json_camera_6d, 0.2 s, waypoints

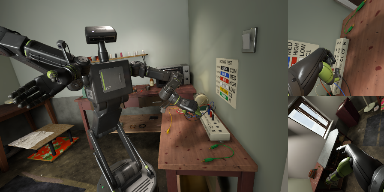R -309 -22 394, 26 36 -90, -90 43 -8, 96, tips 15 -12 123, 21 106 124, 4 106 125, -13 107 122, -28 104 102. L 296 125 804, 56 66 49, -66 0 75, 11, tips 18 -28 106, 17 -66 108, 6 -43 74, -10 -41 66, -21 -39 60. Base. Camera 449, -13 -95 -27
{"right": {"position": [-0.309, -0.022, 0.394], "rotation": [-0.360, -0.824, -0.437, -0.897, 0.434, -0.080], "gripper": 0.096, "thumb": [0.015, -0.012, 0.123], "index": [0.021, 0.106, 0.124], "middle": [0.004, 0.106, 0.125], "ring": [-0.013, 0.107, 0.122], "little": [-0.028, 0.104, 0.102]}, "left": {"position": [0.296, 0.125, 0.804], "rotation": [-0.498, 0.748, -0.439, -0.660, 0.001, 0.751], "gripper": 0.011, "thumb": [0.018, -0.028, 0.106], "index": [0.017, -0.066, 0.108], "middle": [0.006, -0.043, 0.074], "ring": [-0.010, -0.041, 0.066], "little": [-0.021, -0.039, 0.060]}, "base": [0.000, 0.000, 0.000]}

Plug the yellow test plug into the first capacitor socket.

{"right": {"position": [-0.309, -0.022, 0.393], "rotation": [-0.360, -0.824, -0.437, -0.897, 0.435, -0.080], "gripper": 0.096, "thumb": [0.015, -0.012, 0.123], "index": [0.021, 0.106, 0.124], "middle": [0.004, 0.106, 0.125], "ring": [-0.013, 0.107, 0.122], "little": [-0.028, 0.104, 0.102]}, "left": {"position": [0.260, 0.130, 0.810], "rotation": [-0.536, 0.579, -0.615, -0.732, 0.045, 0.680], "gripper": 0.012, "thumb": [0.018, -0.028, 0.106], "index": [0.017, -0.066, 0.108], "middle": [0.006, -0.043, 0.075], "ring": [-0.010, -0.041, 0.065], "little": [-0.021, -0.039, 0.060]}, "base": [-0.001, 0.001, 0.000]}
